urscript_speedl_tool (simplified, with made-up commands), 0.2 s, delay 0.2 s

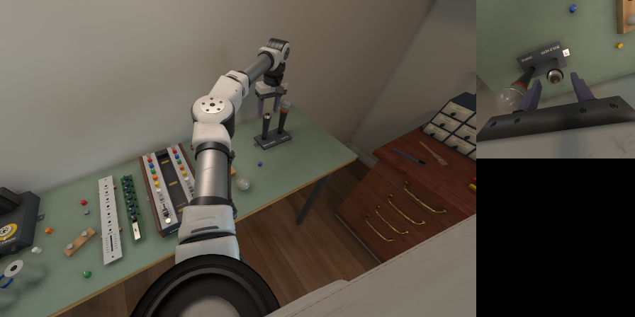R 121 453 659, -1 100 0, -93 -1 -36, 58. Camera 1425, 0 75 66, 100 0 0

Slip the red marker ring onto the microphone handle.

speedl(in_tool([0.014, 0.193, -0.006, -0.01, -0.08, -0.08]), a=5)
rq_move(121)
